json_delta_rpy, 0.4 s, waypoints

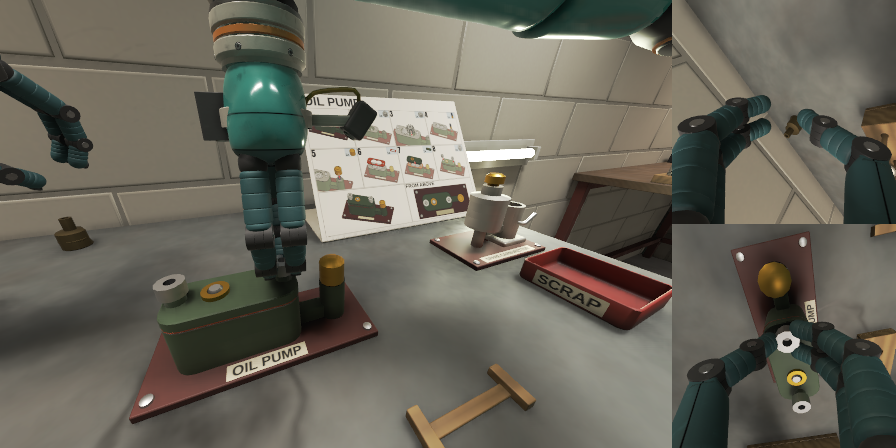R 382 47 911, -3 0 -100, -98 -21 3, 9, tips 0 -13 145, 12 13 146, -12 13 147. L 460 318 984, 55 9 -83, -80 32 -50, 23, tips 0 21 145, 12 -20 147, -12 -19 146. Base. Camera 198 -1 1022, 92 -1 -39, -2 -100 0

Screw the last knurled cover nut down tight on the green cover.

{"right": {"position": {"x": -1.0, "y": -2.0, "z": 0.0}, "rotation": {"roll": -0.5, "pitch": -0.1, "yaw": -16.5}, "grip": 0.00, "thumb": {"thumb_x": 0.0, "thumb_y": 22.9, "thumb_z": -11.9}, "index": {"index_x": 0.0, "index_y": -17.2, "index_z": -6.9}, "middle": {"middle_x": 0.0, "middle_y": -18.8, "middle_z": -8.9}}, "left": {"position": {"x": -0.3, "y": -0.2, "z": 0.1}, "thumb": {"thumb_x": 0.0, "thumb_y": 0.1, "thumb_z": 0.0}, "index": {"index_x": 0.0, "index_y": 0.2, "index_z": 0.0}, "middle": {"middle_x": 0.0, "middle_y": 0.7, "middle_z": 0.2}}, "base": {"forward": -0.1, "left": -0.1, "turn_left": 0.0}}
